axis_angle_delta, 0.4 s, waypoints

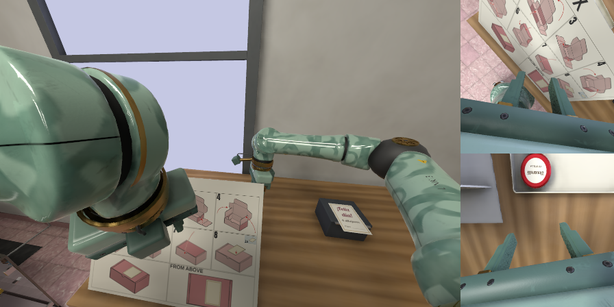R 508 -323 100, -1 12 -99, 90 -42 -6, 72. L 374 -26 262, 39 -8 -92, 1 -100 10, 40. Base. Camera 176 -44 484, 79 -42 -44, -47 -88 0

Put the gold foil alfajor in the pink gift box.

right position: 9.4 12.4 -1.6; rotation: 0.17 -0.16 0.97 28.0
left position: 0.0 0.0 0.0; rotation: -0.88 0.39 -0.26 0.1
base: 0.0 0.0 0.0
